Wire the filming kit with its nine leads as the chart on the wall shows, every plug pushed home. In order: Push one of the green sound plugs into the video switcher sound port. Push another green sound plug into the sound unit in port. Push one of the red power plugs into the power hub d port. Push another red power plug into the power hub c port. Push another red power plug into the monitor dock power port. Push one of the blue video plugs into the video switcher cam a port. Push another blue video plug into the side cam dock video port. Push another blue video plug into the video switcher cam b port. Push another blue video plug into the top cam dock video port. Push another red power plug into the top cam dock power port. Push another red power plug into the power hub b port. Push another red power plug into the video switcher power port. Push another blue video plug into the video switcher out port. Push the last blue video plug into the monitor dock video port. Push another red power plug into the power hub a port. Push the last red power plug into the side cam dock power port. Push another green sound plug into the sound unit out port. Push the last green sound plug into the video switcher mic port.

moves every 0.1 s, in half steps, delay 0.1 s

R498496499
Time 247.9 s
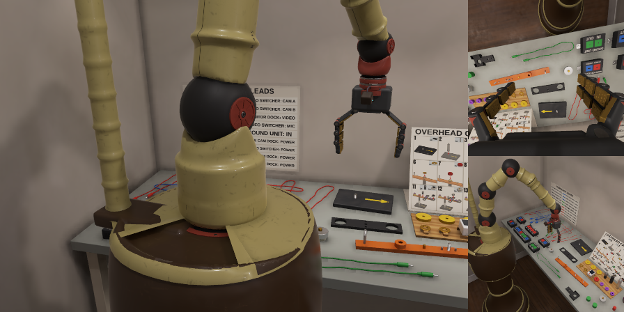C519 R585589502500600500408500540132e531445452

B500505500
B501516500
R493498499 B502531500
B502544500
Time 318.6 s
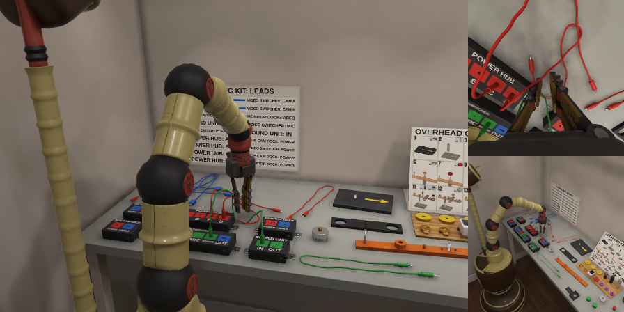C519 R500656566500600500589500545018e473537477

R474504500
R469496504
R469496504
R470496502
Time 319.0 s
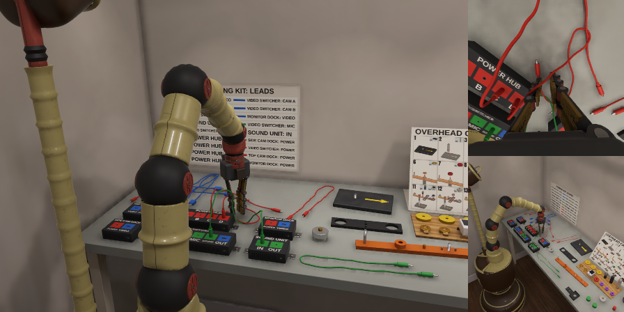C519 R494657567500600500589500545018e471537478

R472496501500500500503
R483496499
R494496498
hold
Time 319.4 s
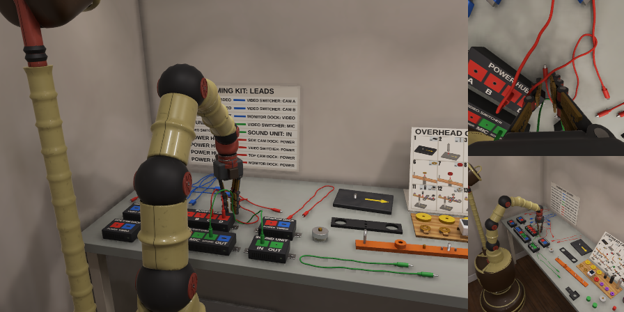C519 R490657567501600500589500545020e469537478

hold
hold
hold
R500508497
R498518499
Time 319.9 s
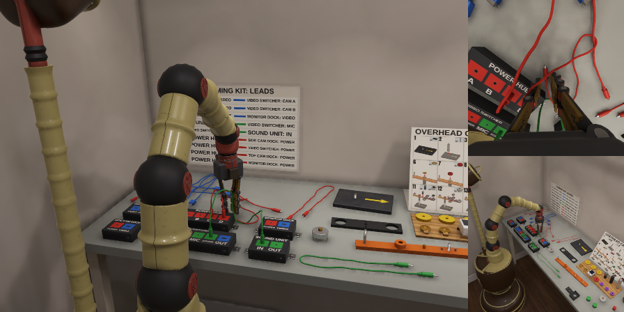C519 R490657567500600500589500545021e469537478

R500520497
R501514498
hold
hold
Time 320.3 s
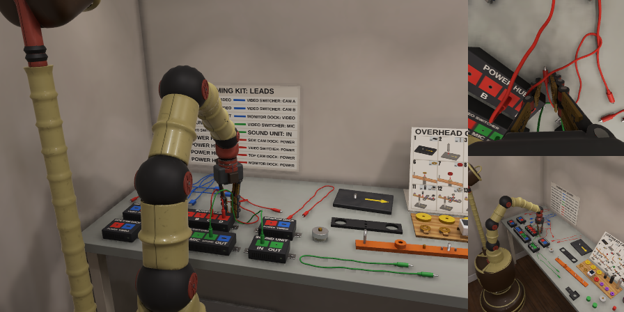C519 R490661567500600500589500545021e470538479

R500502497500500500490
R500502497500500500490
R500502497502500501490
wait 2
R500500497500500500491
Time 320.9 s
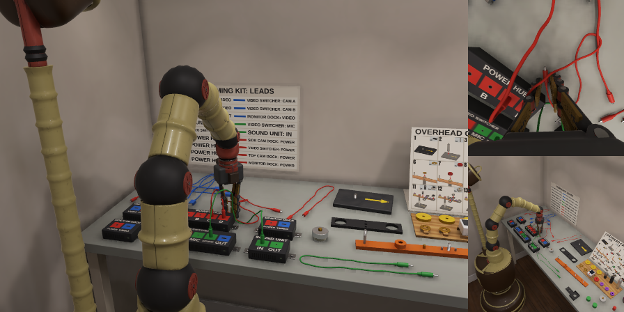C519 R490661567500600501589500545017e470538479

hold
hold
R501500496499500502497
R501500496499500502497
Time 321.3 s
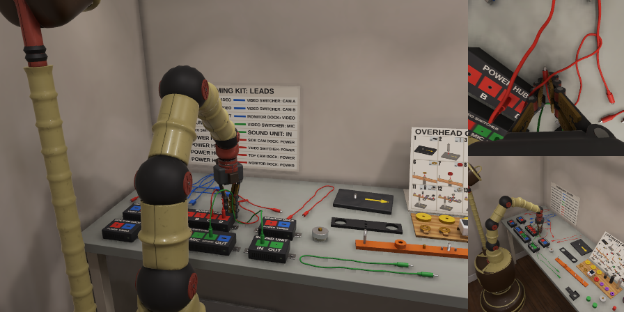C519 R490661567500600501589500545011e470538479

R501500496500500500497
R501500496500500500497
R501500496500500500497
hold
